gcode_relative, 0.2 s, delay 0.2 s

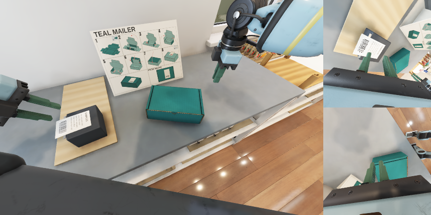R 616 -147 163, 0 0 -100, -100 -2 0, 12. L 365 383 162, 36 -36 -86, 71 -50 50, 35. Base. Head 9 52. Camera 205 11 453, 61 9 -78, 15 -99 0

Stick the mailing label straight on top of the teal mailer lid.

T2 G91 G1 X-14.2 Y15.9 Z-24.0 A-7.7 B-9.1 C-3.4 S34.6
